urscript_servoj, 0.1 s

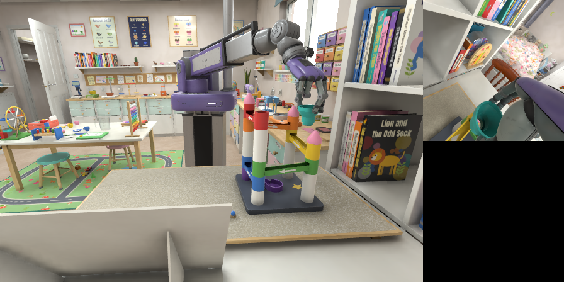R joints -41 98 134 -7 -61 13, 597 473 316, 0 0 -100, 86 50 0, 53, tips 15 12 122, 24 81 123, 6 80 123, -8 29 64, -17 31 56. Torso joints 695. Base. Camera 1247 318 415, -94 -18 -30, -18 98 -2
servoj([-0.7195, 1.7051, 0.134, -0.1284, -1.0726, 0.2197])
rq_move(110)
set_thumb([0.015, 0.012, 0.122])
set_index([0.024, 0.081, 0.123])
set_middle([0.006, 0.080, 0.123])
set_ring([-0.008, 0.029, 0.064])
set_little([-0.017, 0.031, 0.056])
set_torso([0.695])
set_base([0.000, 0.000, 0.0000])

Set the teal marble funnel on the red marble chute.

servoj([-0.6456, 1.7472, 0.141, -0.0810, -1.1054, 0.1339])
rq_move(152)
set_thumb([0.015, 0.023, 0.120])
set_index([0.024, 0.076, 0.123])
set_middle([0.006, 0.072, 0.122])
set_ring([-0.008, 0.029, 0.063])
set_little([-0.017, 0.031, 0.057])
